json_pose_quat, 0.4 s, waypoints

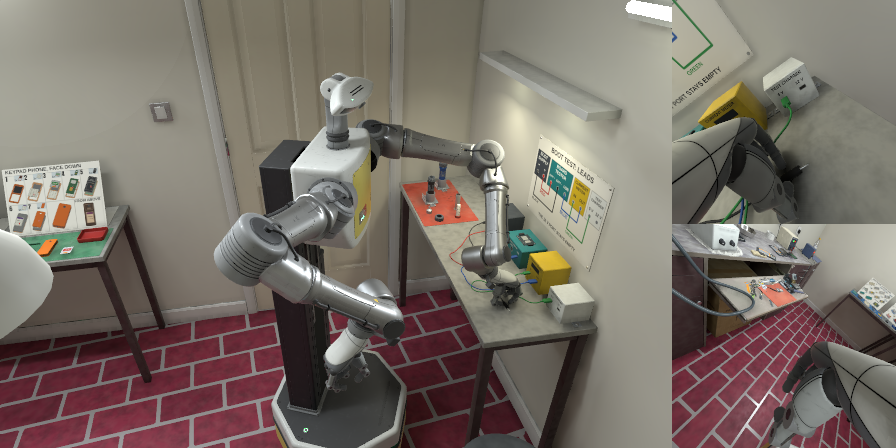R 204 -500 980, 14 8 -99, -77 -61 -16, 11, tips 17 31 122, 18 70 124, 7 47 80, -11 43 71. L 584 74 803, 5 0 -100, -87 -49 -4, 9, tips 17 -33 122, 18 -69 124, 7 -47 80, -11 -43 72. Base. Camera 416 -1202 1894, -26 81 -53, 96 27 -5
{"right": {"position": [0.204, -0.500, 0.980], "rotation": [0.068, -0.897, 0.434, -0.045], "gripper": 0.011, "thumb": [0.017, 0.031, 0.122], "index": [0.018, 0.070, 0.124], "middle": [0.007, 0.047, 0.080], "ring": [-0.011, 0.043, 0.071]}, "left": {"position": [0.584, 0.074, 0.803], "rotation": [0.012, -0.862, 0.507, -0.021], "gripper": 0.009, "thumb": [0.017, -0.033, 0.122], "index": [0.018, -0.069, 0.124], "middle": [0.007, -0.047, 0.080], "ring": [-0.011, -0.043, 0.072]}, "base": [0.000, 0.000, 0.000]}

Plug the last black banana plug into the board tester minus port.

{"right": {"position": [0.205, -0.499, 0.980], "rotation": [0.067, -0.897, 0.434, -0.047], "gripper": 0.012, "thumb": [0.016, 0.031, 0.122], "index": [0.018, 0.071, 0.124]}, "left": {"position": [0.583, 0.074, 0.799], "rotation": [0.010, -0.862, 0.507, -0.016], "gripper": 0.000, "thumb": [0.018, -0.039, 0.122], "index": [0.019, -0.063, 0.124], "middle": [0.006, -0.047, 0.080], "ring": [-0.011, -0.043, 0.071]}}
